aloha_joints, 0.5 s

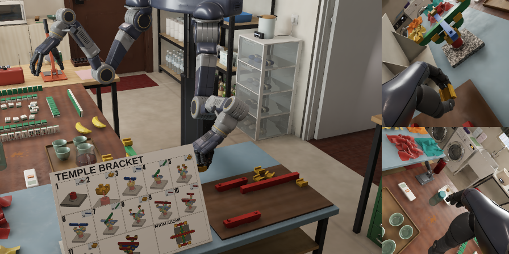R joints 12 45 4 104 7 -113 -11, 521 -280 319, 0 0 -100, 100 0 0, 96, tips 15 -12 123, 21 106 124, 4 106 125, -13 107 122, -28 104 102. L joints 42 29 20 80 29 -102 -77, 409 478 115, 1 0 -100, -91 42 -1, 25, tips 15 -27 124, 24 -66 126, 7 -67 125, -10 -42 56, -22 -41 52. Torso joints 686. Base. Camera 1340 1281 837, -67 -61 -42, -68 73 1
[0.730, 0.500, 0.343, 1.400, 0.502, -1.773, -1.344, 0.26, 0.015, -0.027, 0.124, 0.024, -0.066, 0.126, 0.007, -0.067, 0.125, -0.010, -0.042, 0.056, -0.022, -0.041, 0.052, 0.201, 0.785, 0.073, 1.814, 0.119, -1.969, -0.188, 1.00, 0.015, -0.012, 0.123, 0.021, 0.106, 0.124, 0.004, 0.106, 0.125, -0.013, 0.107, 0.122, -0.028, 0.104, 0.102, 0.686, 0.000, 0.000, 0.000]

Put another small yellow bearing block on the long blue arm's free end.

[0.492, 0.495, 0.323, 1.638, 0.484, -1.827, -1.011, 0.11, 0.016, -0.042, 0.120, 0.023, -0.058, 0.123, 0.006, -0.059, 0.122, -0.011, -0.042, 0.056, -0.021, -0.040, 0.052, 0.201, 0.784, 0.074, 1.815, 0.119, -1.968, -0.188, 1.00, 0.015, -0.012, 0.123, 0.021, 0.106, 0.124, 0.004, 0.106, 0.125, -0.013, 0.107, 0.122, -0.028, 0.104, 0.102, 0.686, 0.000, 0.000, 0.000]
